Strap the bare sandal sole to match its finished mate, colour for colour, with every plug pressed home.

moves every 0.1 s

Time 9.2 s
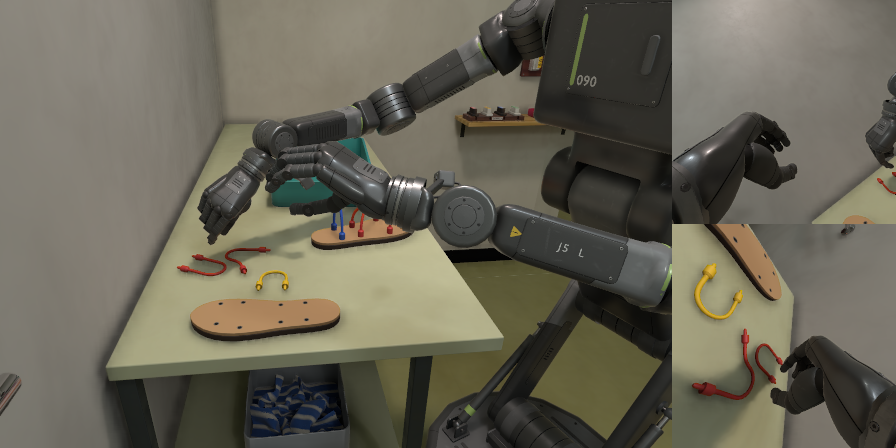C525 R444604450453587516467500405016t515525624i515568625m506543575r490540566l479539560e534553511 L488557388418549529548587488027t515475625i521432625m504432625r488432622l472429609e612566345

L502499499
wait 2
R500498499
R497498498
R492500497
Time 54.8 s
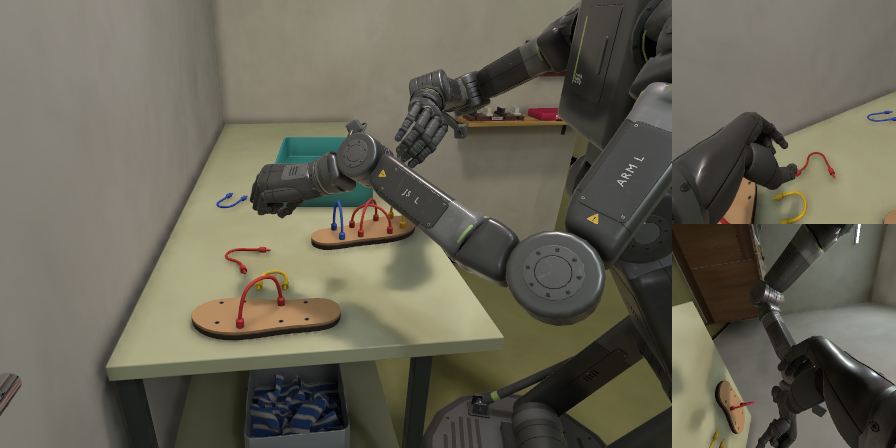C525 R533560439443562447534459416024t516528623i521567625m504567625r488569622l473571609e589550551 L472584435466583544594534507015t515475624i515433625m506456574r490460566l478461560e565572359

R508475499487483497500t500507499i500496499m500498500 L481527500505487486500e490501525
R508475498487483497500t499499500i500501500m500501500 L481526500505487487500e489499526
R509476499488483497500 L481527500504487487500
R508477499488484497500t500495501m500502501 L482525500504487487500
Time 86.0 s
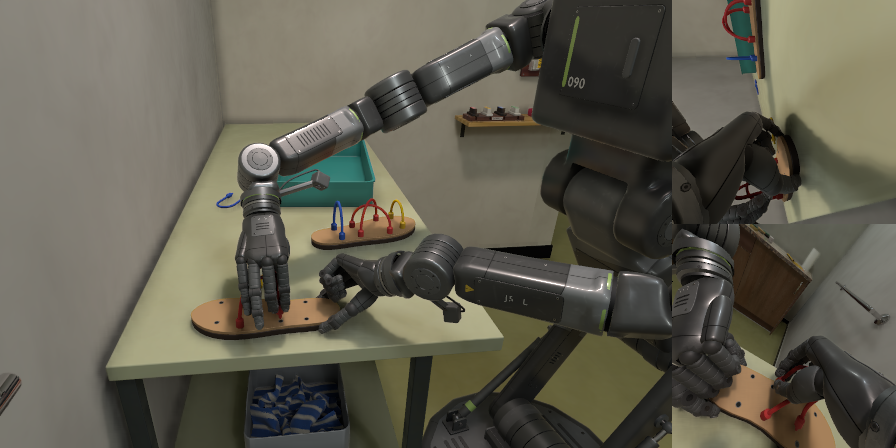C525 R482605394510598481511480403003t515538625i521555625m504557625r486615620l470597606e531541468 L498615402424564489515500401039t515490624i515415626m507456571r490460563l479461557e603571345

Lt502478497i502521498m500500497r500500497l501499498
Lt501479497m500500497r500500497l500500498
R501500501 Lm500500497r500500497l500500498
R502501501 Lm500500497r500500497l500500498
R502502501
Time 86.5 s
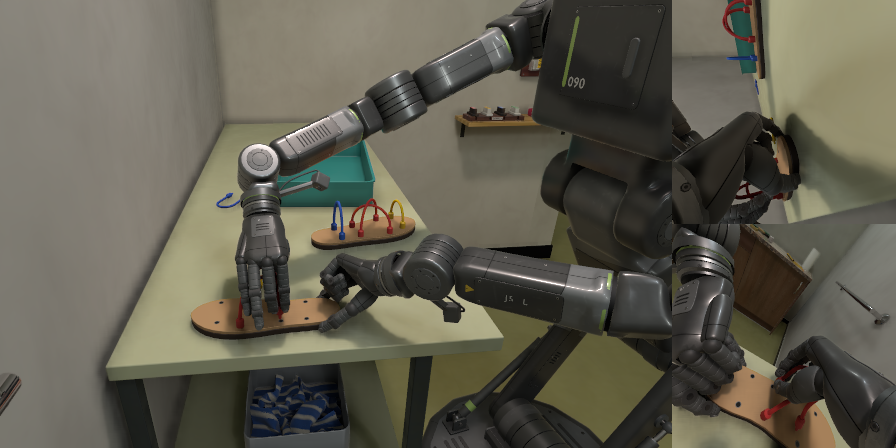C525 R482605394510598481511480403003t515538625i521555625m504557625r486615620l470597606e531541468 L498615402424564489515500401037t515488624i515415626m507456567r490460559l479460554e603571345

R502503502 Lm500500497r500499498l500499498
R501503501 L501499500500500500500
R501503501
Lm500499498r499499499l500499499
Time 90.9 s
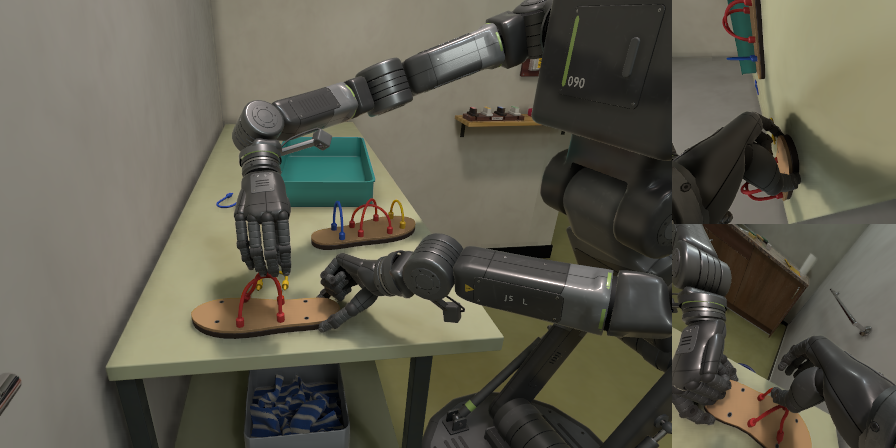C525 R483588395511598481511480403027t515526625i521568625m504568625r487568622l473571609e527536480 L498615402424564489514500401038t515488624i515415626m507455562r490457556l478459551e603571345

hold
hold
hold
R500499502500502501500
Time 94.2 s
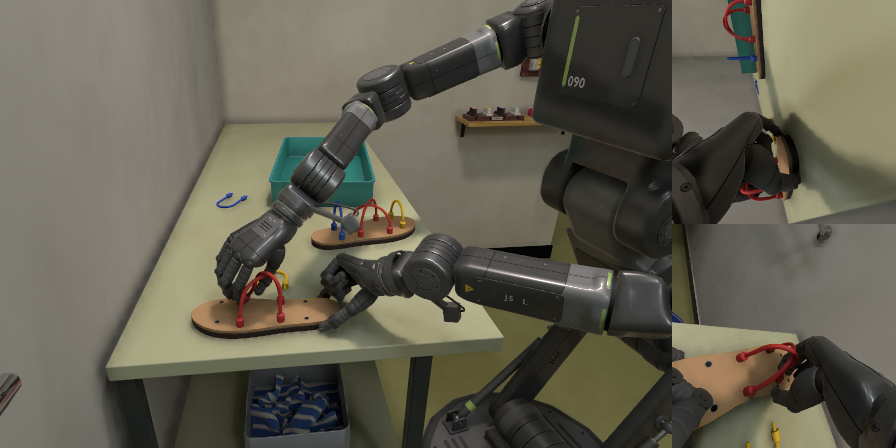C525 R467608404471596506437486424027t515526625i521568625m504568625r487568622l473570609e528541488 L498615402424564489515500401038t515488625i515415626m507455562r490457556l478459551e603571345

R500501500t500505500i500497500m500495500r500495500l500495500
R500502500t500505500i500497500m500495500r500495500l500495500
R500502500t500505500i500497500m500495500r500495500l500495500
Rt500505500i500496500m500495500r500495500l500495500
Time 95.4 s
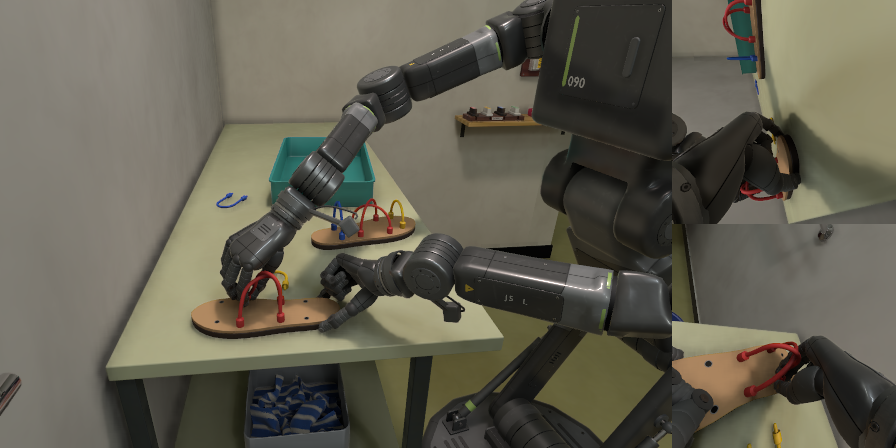C525 R467609404471596506437486424004t515538625i521558626m504557626r487551622l473553609e528541488 L498615402424564489515500401038t515488625i515415626m507455562r490457556l478459551e603571345

Rt502518493i499491496m501494497
Rt502517493i499491496m501493497
hold
R500497500499500499500t501516494m501492497
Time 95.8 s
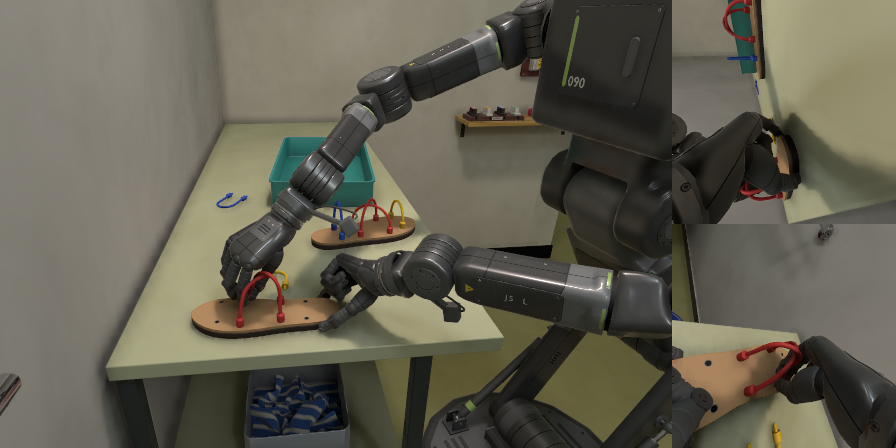C525 R467609404471596507437486424003t516540624i521558625m504557626r487551622l473553609e528541488 L498615402424564489515500401038t515488625i515415626m507455562r490457556l478459551e603571345

R500496501497501497500
R500495503494502495500
R500495505492502492500
R500495507491502491500
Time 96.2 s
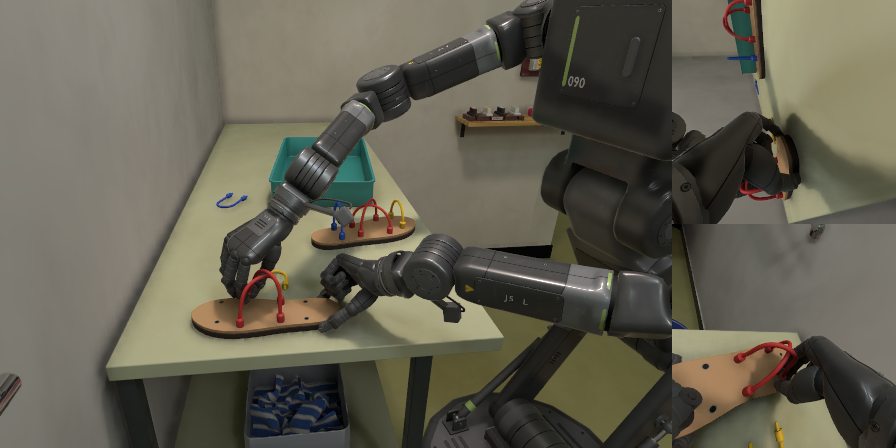C525 R467608405479598500434486426003t516540624i521558625m504557626r487551622l473553609e528541490 L498615402424564489515500401038t515488625i515415626m507455562r490457556l478459551e603571345

R498495506491503491500
R499497505493502493500
R500498503495501495500
Re499496502
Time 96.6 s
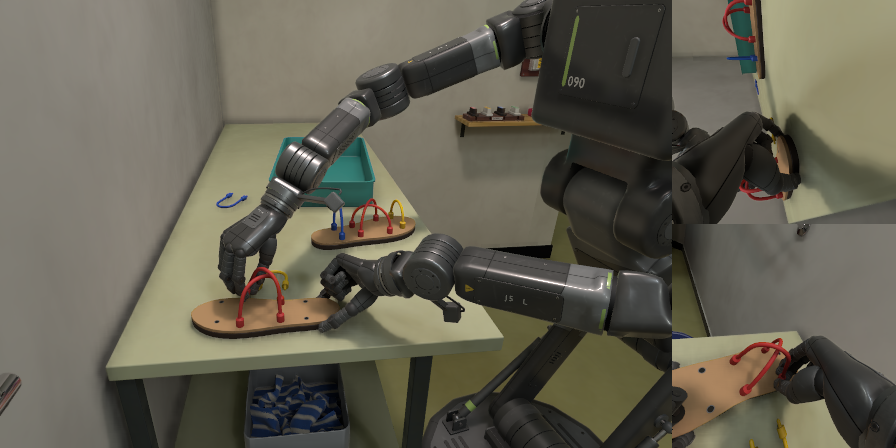C525 R467607406487599492431485429003t516539624i521558625m504557626r487551622l473553609e527540493 L498615402424564489515500401038t515488625i515415626m507455562r490457556l478459551e603571345

hold
hold
hold
R502500500
R502501500
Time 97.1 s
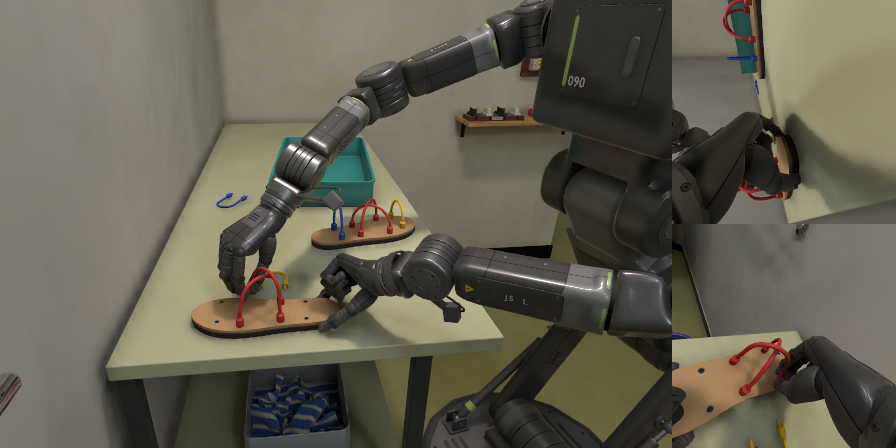C525 R467607406487599492431485429003t516539624i521558625m504556626r487551622l473553609e527539493 L498615402424564489515500401038t515488625i515415626m507455562r490457556l478459551e603571345

R502502500t500516494m500492496
R501502500
R500502501
hold
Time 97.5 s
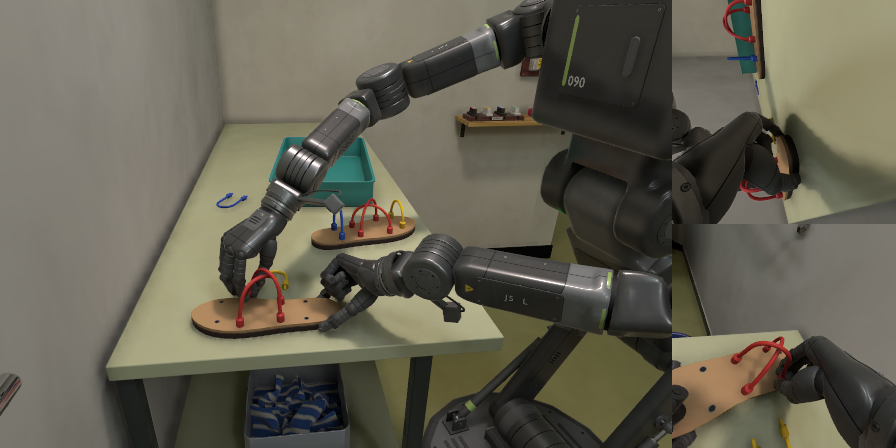C525 R467608406487599492431485429003t516539624i521558625m503556625r487551622l473553609e527540492 L498615402424564489515500401038t515488625i515415626m507455562r490457556l478459551e603571345

hold
R501499500
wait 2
R501499501499501499500
R499499502498501498500
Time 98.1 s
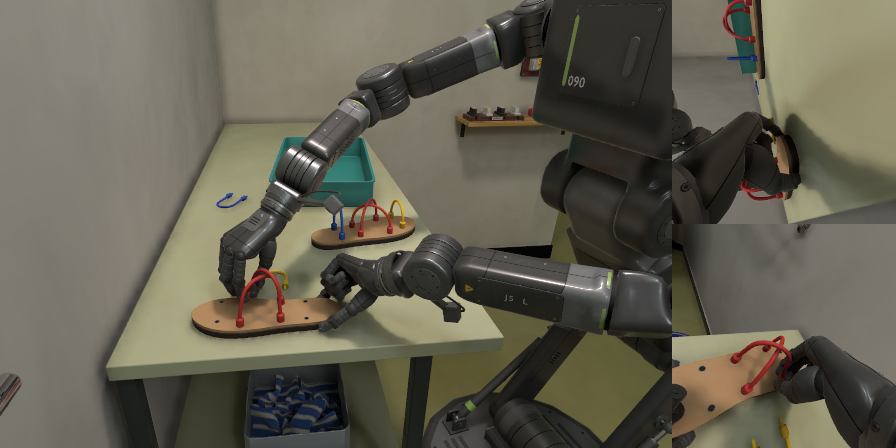C525 R467609406488599491431485429003t516539624i521558625m503556625r487551622l473553609e527540492 L498615402424564489515500401038t515488625i515415626m507455562r490457556l478459551e603571345

R498499504496500496500
R497499505495500495500
R496499506494500494500t499516494m501492496
R495499506494500494500t499518493i499488496
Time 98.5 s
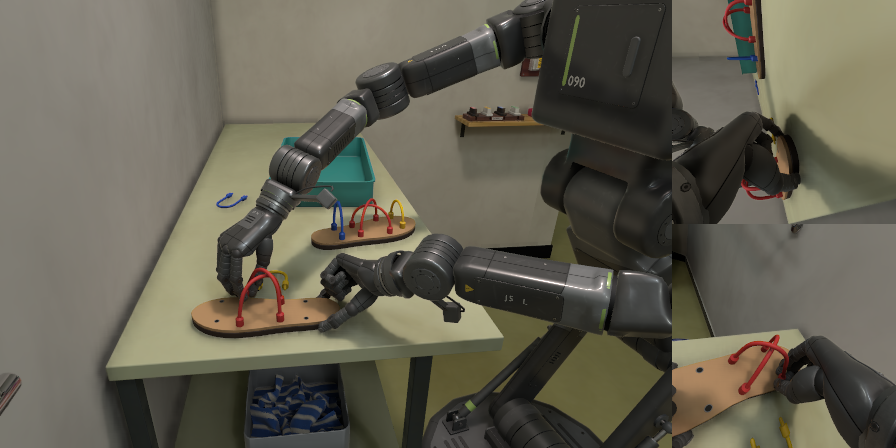C525 R466609407493599487430485430003t516539624i521558625m503556625r487551622l473553609e527540493 L498615402424564489515500401038t515488625i515415626m507455562r490457556l478459551e603571345

R495499506494500494500t499521491i499487495m501491495
R495499506495500495500t499523490i499486495
R495499506496501496500
R496499505497501497500m501491496 Lt505481497
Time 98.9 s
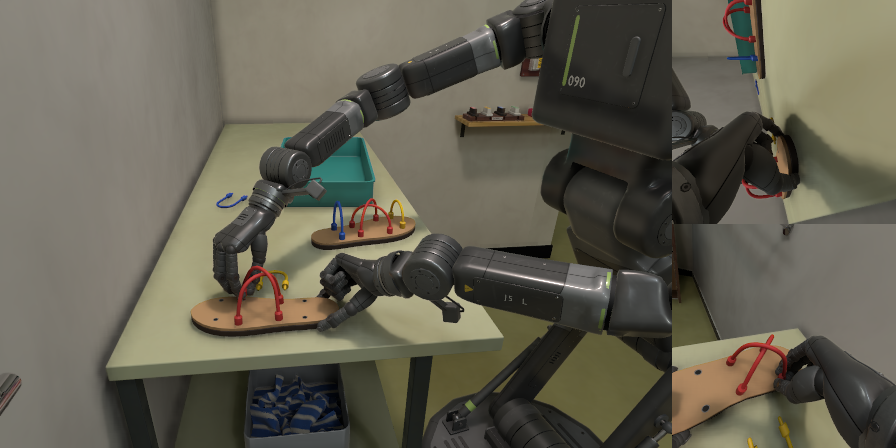C525 R464608408501598479429486431002t517540624i522558626m503555624r487551622l473553609e528541493 L498615402424564489514500401038t513487625i515415626m507455562r490457556l478459551e602571345

R497499505i498486494
hold
hold
hold
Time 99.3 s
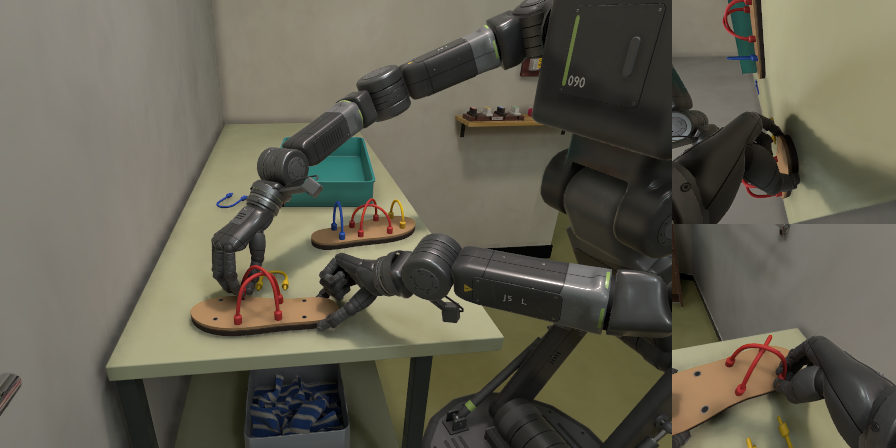C525 R464608409503597477429486431002t517540624i521558625m503555625r487551622l473553609e528541493 L498615402424564489514500401037t514487624i516415626m507455562r490457556l478459551e602570345

R498499505499500500500
R497500506
R497500507498500500500
R497500507498501501500
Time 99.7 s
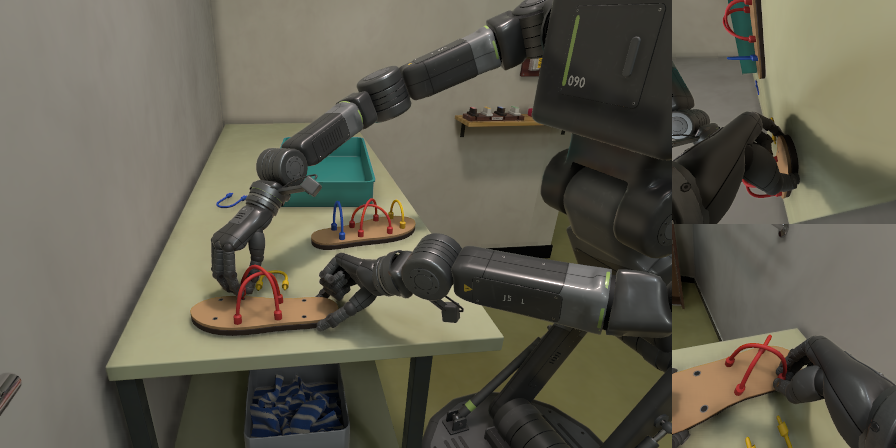C525 R464608409503597475429485431002t517540624i521558625m503554624r487551622l473553609e528542494 L498615402424564489514500401037t514487624i516414626m507455562r490457556l478459551e602570345

Rt497523490
Lt507481498i500521498
hold
hold
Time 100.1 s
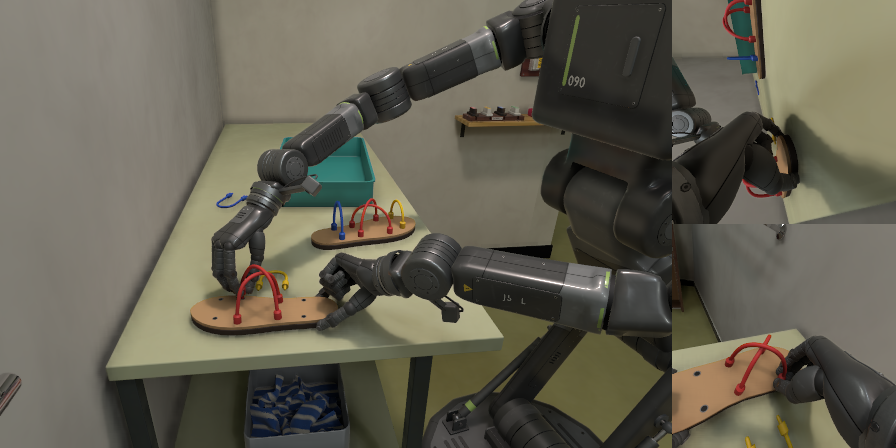C525 R464608409503596473429483432002t517540624i521558625m503554624r487551622l473553609e528542495 L498615402424564489514500401037t514487625i515414626m507455562r490457556l478459551e602570345

R498500506500500501500
R499500506499500502500t496522490
R499502506
R499504506
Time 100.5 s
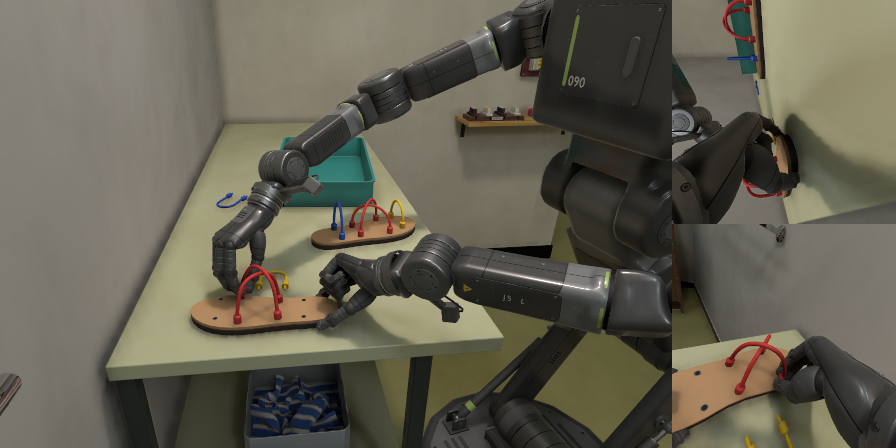C525 R464608410502596472429481432002t517540624i521558625m503554625r487551622l473553609e529543496 L498615402424564489514500401037t514486625i514414626m507455562r490457556l478459551e602570345

R499505506
R499506506
R499506506
Rt495521491i499485494m501491495
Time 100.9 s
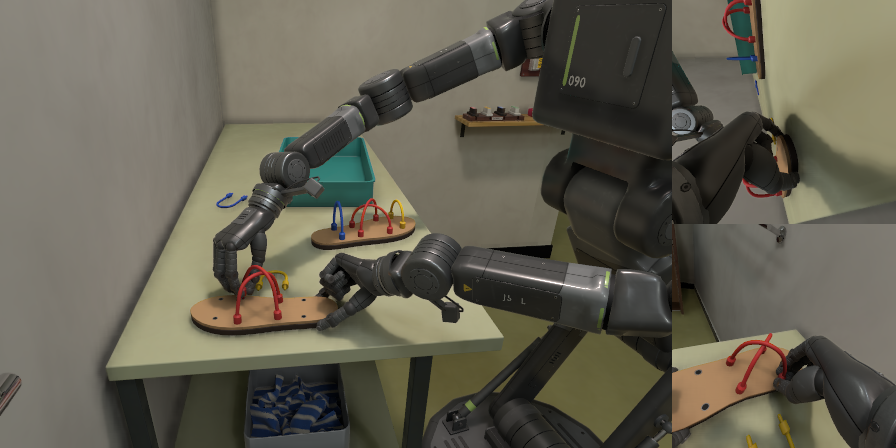C525 R464609410502596471429481432002t517540624i521559625m503554625r487551622l473553609e529544496 L498615402424564489514500401037t514486625i514413626m507455562r490457556l478459551e602570345

hold
hold
hold
R499501505t497511496i500492498m501495498
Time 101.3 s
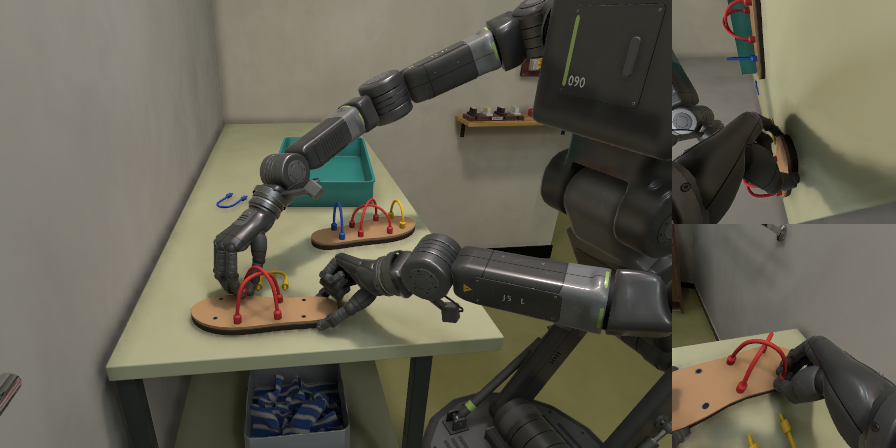C525 R464610410502596472429481432002t517540624i521559625m503554624r487551622l473553609e529544496 L498615402424564489514500401037t514486625i514413626m507455562r490457556l478459551e602570345

R499500504t500501500i500500501m500500501
R500499502t500499500i500501500m500501500r500501500l500501500
R501497501500500500500t499499499i499501499m500501499r500502500l500502500
R501496501t498498499i499501499m500502499r500503500l500503500e498496501
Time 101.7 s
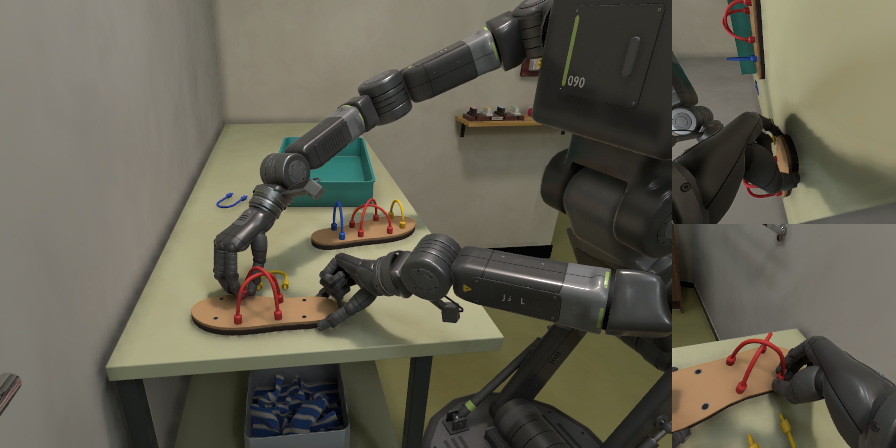C525 R464610410502596472429481432006t518538624i521561626m503556625r487552622l473554609e529544496 L498615402424564489514500401037t514486625i514413626m507455562r490457556l478459551e602570345

R501495501t498498500i499502500m500503500r500504500l500504500
Rt498493500i500504499m500506500r500508500l500506500
Rt499494500i500504499m500505500r500508500l500507500
Rt499496500m500503501r500507500l500507500 Lt505482497i502523498
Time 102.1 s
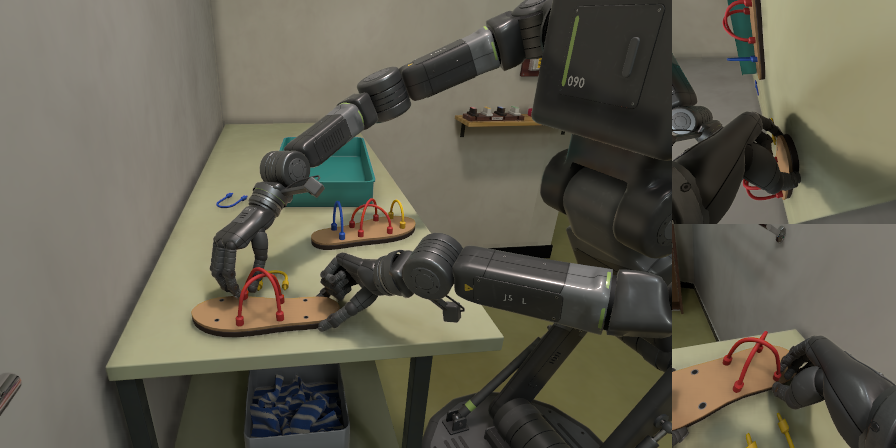C525 R464609410502596472429481432017t516532624i521566625m504561624r487560622l473561609e528542496 L498615402424564489514500401037t516487625i514414626m507455562r490457556l478459551e602571345

hold
Ri500499500
Rt499500500i500497500m501501500
hold
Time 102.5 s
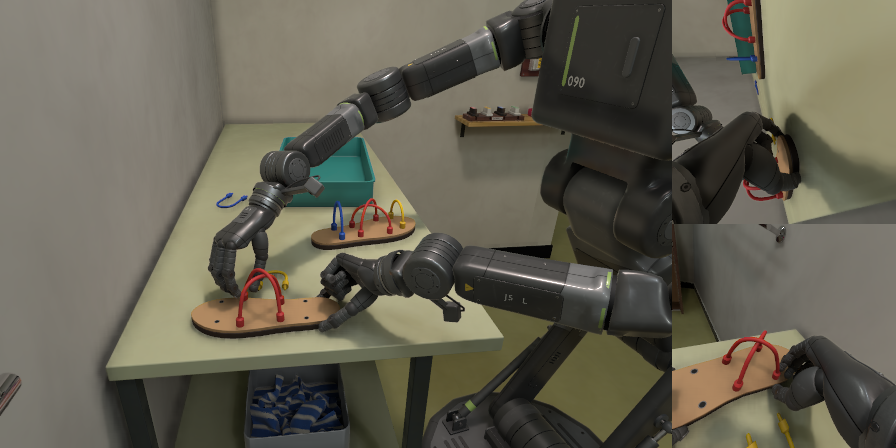C525 R464609410502596472429481432019t515531624i521566625m504562625r487564622l473565609e528542496 L498615402424564489514499401037t516487625i515414626m507455562r490457556l478459551e603571345

R501498499i500497500
Ri500497500
Ri500497500
hold
R502499500i500497500
hold
Rm500499500r500499500l500499500
R502499499503501501500t500504500i500498499m500495500r500495500l500495500
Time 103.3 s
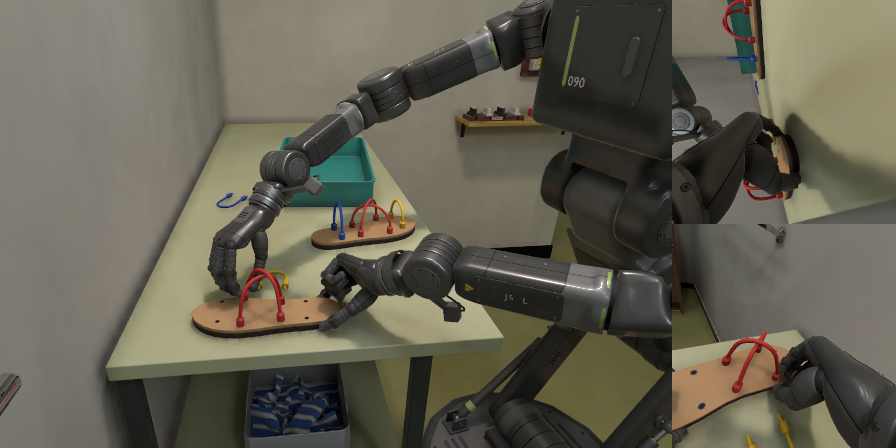C525 R464608410502596472429481432018t515531624i521564626m504563625r487563622l473565609e528542496 L498615402424564489514500401038t516488625i515415626m507455562r490457556l478459551e603571345

R504498497506501503500i500499499r500495500 Lt503481497
R506497494511502506500t500504500m500495500r500494500l500495500
R507497492514502507500t500504500m500495500r500494500l500495500
R506496492512502507500i500499500m500495500r500494500l500495500
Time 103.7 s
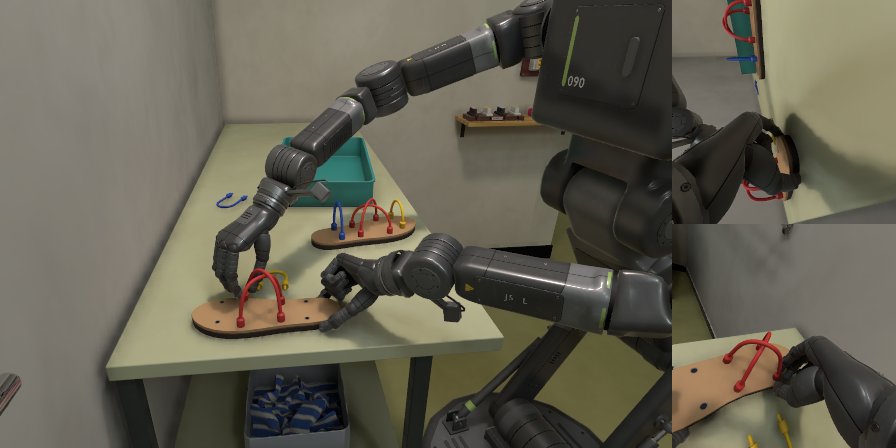C525 R465608409495598483429485432010t515535624i521565626m504557625r487556622l473558609e527538494 L498615402424564489514500401038t516488624i515415626m507455562r490457556l478459551e603571345

R504497494508502505500t500504500m500495500r500495500l500495500
R502497497504501503500t500504500m500495500l500496500
R501498499t500504500
Rt500504500
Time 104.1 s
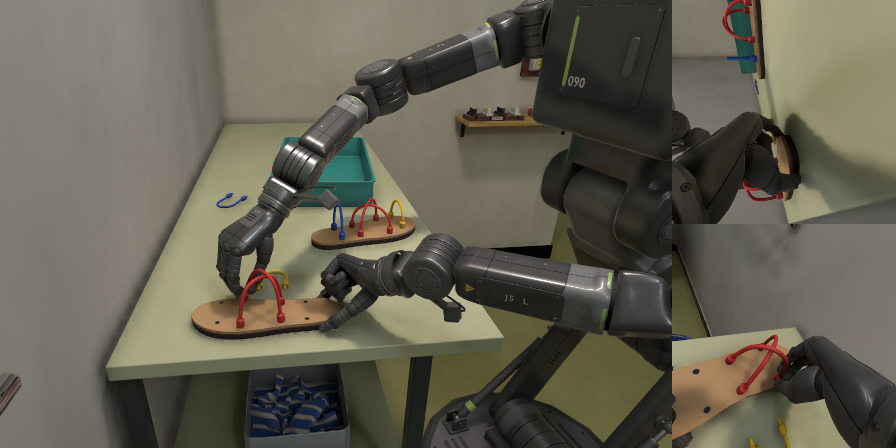C525 R466608407490599491428487432004t515539624i521564626m504553627r487551622l473553609e526538492 L498615402424564489515500401038t516488624i515415626m507455562r490457556l478459551e603571345

Rt500504498i500497499m500497498
Rt501509496i500494498m500495497l500501500
hold
Rt500504499i500496499m500498499
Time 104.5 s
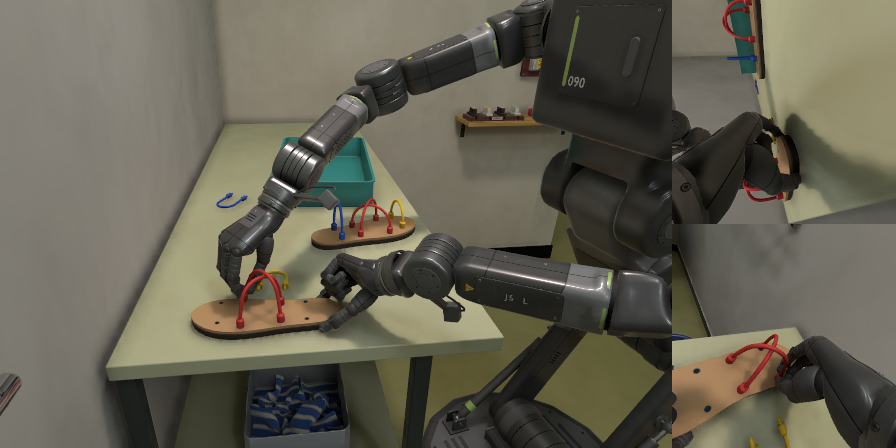C525 R466608407490599491428487432000t515543623i521563625m504549625r487551622l473554609e526538492 L498615402424564488515500401038t516488624i515415626m507455562r490457556l478459551e603571345

R500500501
R499501502501500500500
R499503503l500499500
R499505503
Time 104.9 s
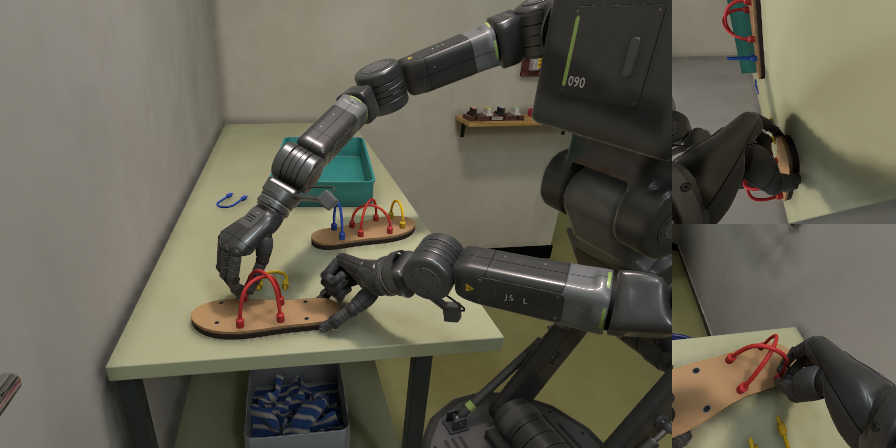C525 R465608408491599491428487431000t515542624i521563625m504549625r487551622l473554609e526538492 L498615402424564488515500401038t516488624i515415626m507455562r490457556l478459551e603571345

R500508503501500499500
R501511504
R502514505t500505498
R502517505502500499500t500506498i500495499
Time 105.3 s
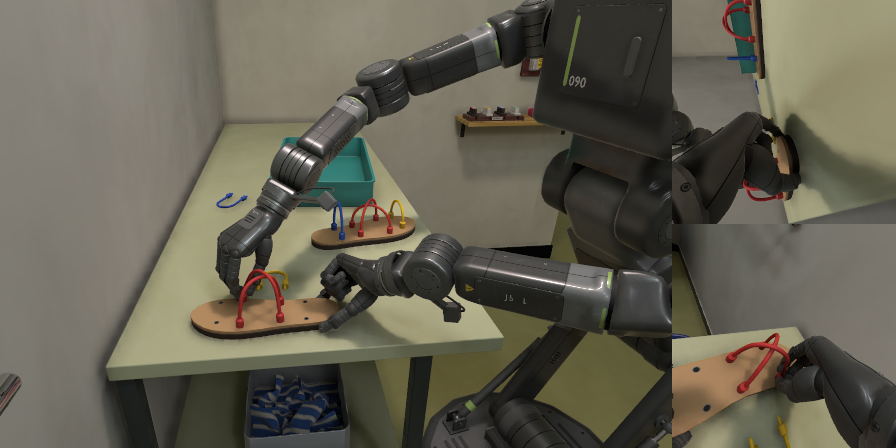C525 R465608407491599491429487431000t515542623i521563625m504549625r487551622l473553609e527538491 L498615402424564489515500401038t515488624i515415626m507455562r490457556l478459551e602571345

R502519505t501507498i500494499
R502521505t501507497i499492498m500498499
R503518505502500499500t501508497
R502519505t501509497i499491498m500497499
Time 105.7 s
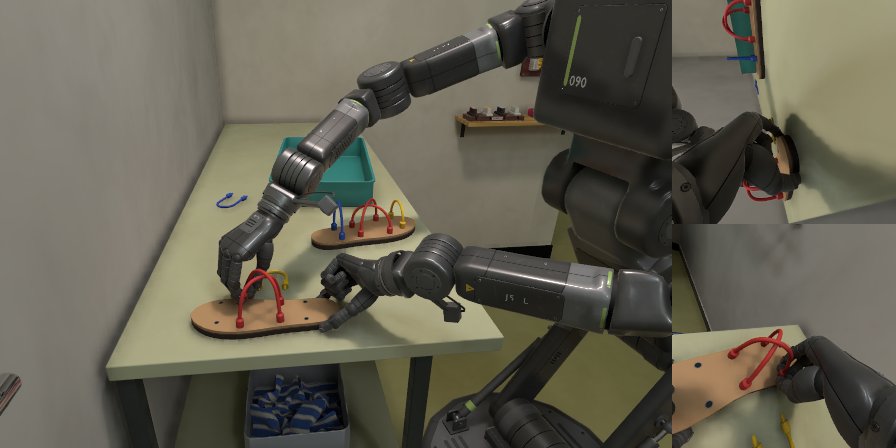C525 R466611408491599491429487431000t515544622i521565626m504550625r487551622l473553609e527539491 L498615402424564488515500401038t515488624i515415626m507455562r490457556l478459551e602571345

R502517504 Lt502480497
R501512503502501499500t501511496i499489497
R500505502e499498499
R499500502501501500500t502513495i499488497m501496498
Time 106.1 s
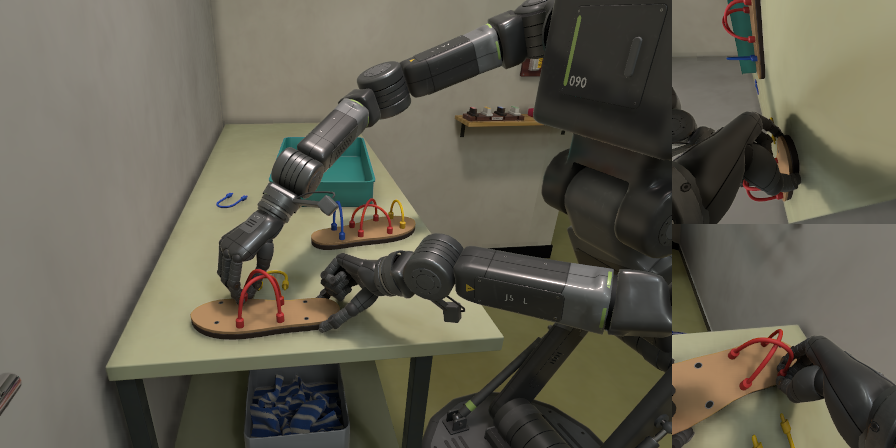C525 R466610408491599491429488431000t515544622i521565626m504549625r487551622l473553609e527539491 L498615402424564489515500401038t515488624i515415626m507455562r490457556l478459551e602571345

R498496501
R499495501499500501500t502515494i499487497
Rt502517493i499487496m500496498
Rt502519492i499486496m500495498
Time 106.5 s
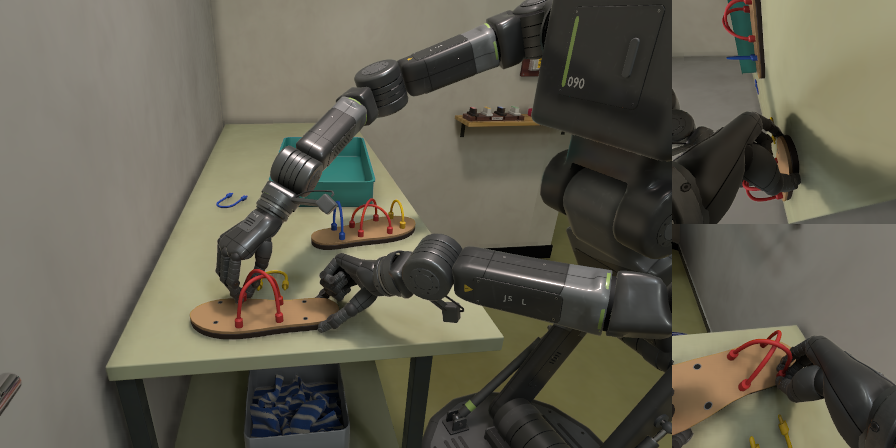C525 R465610408491599491429487431000t515544623i522564626m504548624r487551622l473553609e527538492 L498615402424564489515500401038t515488624i515415626m507455562r490457556l478459551e603571345

hold
Rt502521490i499484494m501495497r500499500
R500497501500501500500t501514494i499489497m500497498
Rt500503499i499498500m500499500r500500499
R500498500t500499500i500501500m500501500r500501500l500501500
